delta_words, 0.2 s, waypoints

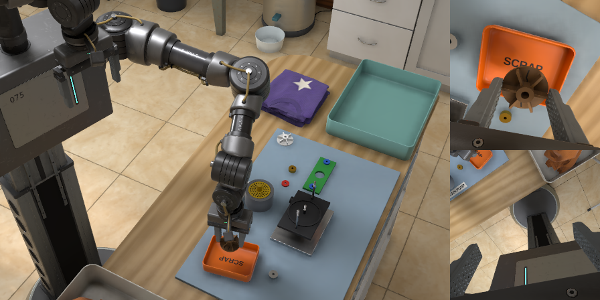R -285 808 966, 0 100 0, -73 0 -69, 110. L 6 1324 943, 0 100 1, -96 0 28, 53. Base. Camera 2281, 0 72 70, 100 1 0

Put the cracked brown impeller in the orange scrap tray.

R right 1 away 1 tipaway 0 L left 1 down 27 near 1 cw 1 close 7
